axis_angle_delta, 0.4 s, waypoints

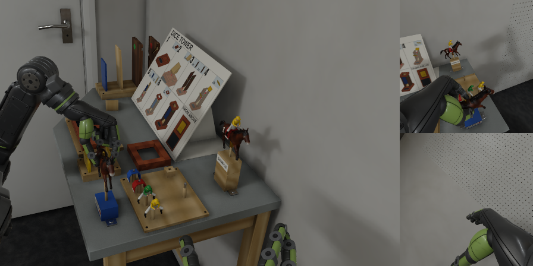R 414 26 309, 23 96 14, 90 -26 34, 96, tips 15 -12 123, 21 106 124, 4 106 125, -13 107 122, -28 104 102. L 238 423 151, 14 -45 -88, -95 -30 0, 8, tips 15 -30 124, 15 -63 125, 7 -45 62, -10 -43 56, -22 -42 51. Camera 291 -293 655, 18 84 -51, 98 -15 10

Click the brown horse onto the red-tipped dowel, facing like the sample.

right position: 0.0 0.0 0.0; rotation: 0.81 0.54 -0.22 0.1
left position: 0.0 0.1 -0.4; gripper: 0.0; thumb: 0.1 -1.3 -0.4; index: 0.2 1.2 -0.4; middle: 0.0 0.0 0.0; ring: 0.0 0.1 0.0; little: 0.1 0.0 0.0
